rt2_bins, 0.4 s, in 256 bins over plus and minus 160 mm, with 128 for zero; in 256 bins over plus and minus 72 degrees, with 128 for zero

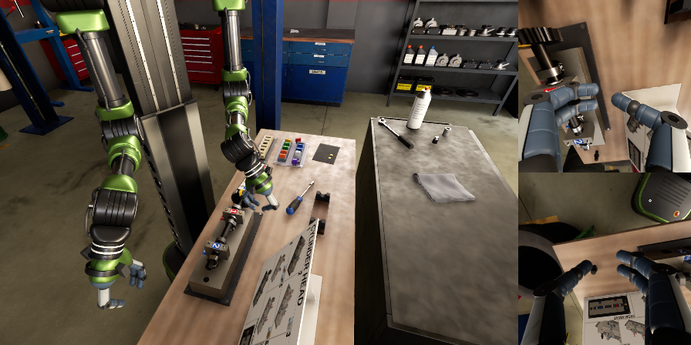R 441 -424 981, 0 1 -100, -44 90 1, 35, tips 0 -27 146, 12 25 147, -12 25 147. L 441 10 953, 0 0 -100, 97 26 0, 16, tips 0 17 129, 12 -16 131, -12 -16 130. Base. Camera 907 -402 1599, -59 52 -62, 68 73 -2

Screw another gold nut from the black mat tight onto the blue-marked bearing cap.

0 128 127 127 128 128 128 185 128 128 128 128 128 128 128 128 128 128 128 128 128 128 128 223 128 128 128 128 128 128 128 128 128 128 128 128
